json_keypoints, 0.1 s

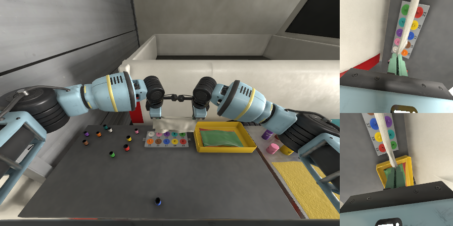R 565 -131 237, 32 -1 -95, 95 0 32, 2. L 567 61 240, 33 0 -94, -94 0 -33, 3. Base. Head 0 40. Camera 122 0 635, 77 0 -64, 0 -100 0
{"right": {"points": [526.2, -130.2, 350.1, 554.6, -130.8, 232.9, 575.8, -130.8, 240.2]}, "left": {"points": [527.2, 60.4, 352.9, 556.2, 60.5, 235.9, 577.5, 60.5, 243.3]}, "base": [0.0, 0.0, 0.000], "head": [-0.001, 0.697]}

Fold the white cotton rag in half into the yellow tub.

{"right": {"points": [537.1, -144.2, 350.7, 565.4, -144.8, 233.4, 588.7, -144.8, 241.7]}, "left": {"points": [537.7, 45.9, 352.3, 567.4, 46.5, 235.5, 590.0, 46.5, 243.7]}, "base": [0.0, -0.2, 0.000], "head": [-0.003, 0.697]}
